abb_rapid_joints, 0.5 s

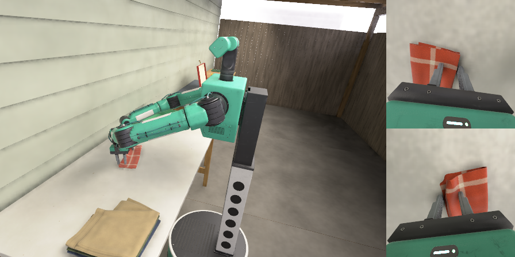R joints 66 11 -92 52 77 -76 -63, 673 -89 15, -11 -4 -99, -96 -27 12, 35. L joints 67 19 -97 67 81 -71 -24, 626 91 15, -11 -3 -99, 96 26 -11, 33. Torso joints 759. Base. Camera -64 1203 845, 20 -89 -40, -96 -26 10
T_ROB_R: MoveAbsJ [65.6,11.2,-92.1,52.0,77.4,-76.1,-62.8], vmax, fine, tool0;
T_ROB_R: g_MoveTo 35.3;
T_ROB_L: MoveAbsJ [66.8,18.5,-97.1,66.8,80.8,-70.8,-24.3], vmax, fine, tool0;
T_ROB_L: g_MoveTo 33.4;
Set_torso [758.8];
Set_base [0.0,0.0,0.0];

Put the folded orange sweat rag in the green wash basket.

T_ROB_R: MoveAbsJ [65.1,13.2,-92.2,55.8,76.1,-74.3,-60.6], vmax, fine, tool0;
T_ROB_R: g_MoveTo 22.5;
T_ROB_L: MoveAbsJ [66.7,19.2,-98.1,69.7,78.1,-69.4,-21.4], vmax, fine, tool0;
T_ROB_L: g_MoveTo 20.2;
Set_base [0.0,-0.1,0.0];
